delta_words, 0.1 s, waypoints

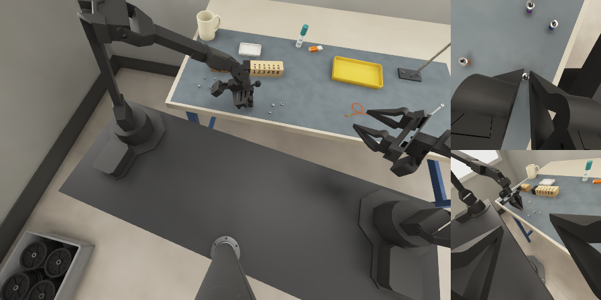R 358 413 260, -63 38 68, 75 6 66, 66. L 100 612 462, 40 91 -5, -11 0 -99, 9. Camera 630, 0 92 40, 100 0 0

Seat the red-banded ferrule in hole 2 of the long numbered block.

R up 1 tipaway 0 L up 1 tipaway 0 close 9
